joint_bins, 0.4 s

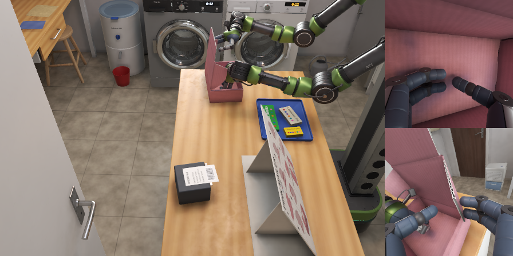R joints 13 31 70 86 -97 30, 740 -151 144, 69 66 -28, 63 -75 -20, 36, tips 0 -26 129, 12 25 131, -12 29 132. L joints -12 32 69 54 -73 96, 700 -31 10, 27 -29 -92, 1 -95 30, 9, tips 0 14 130, 12 -13 131, -12 -11 131. Torso joints 606. Base. Camera 794 1318 1025, 3 -72 -69, -100 -4 0

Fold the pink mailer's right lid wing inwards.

112 124 134 125 144 131 67 128 128 128 128 128 128 128 126 127 128 128 128 128 128 128 34 128 128 128 128 128 128 128 127 128 128 128 128 128
